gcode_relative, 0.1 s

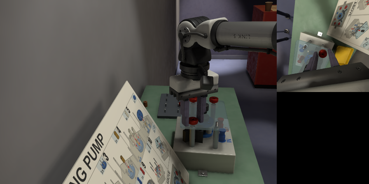R 638 82 994, 0 0 -100, 85 52 0, 33. Base. Camera 645 715 1348, 19 -90 -40, -98 -18 -5

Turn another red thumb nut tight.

G91 G1 X0.0 Y0.0 Z0.0 A0.0 B0.0 C0.0 S0.0
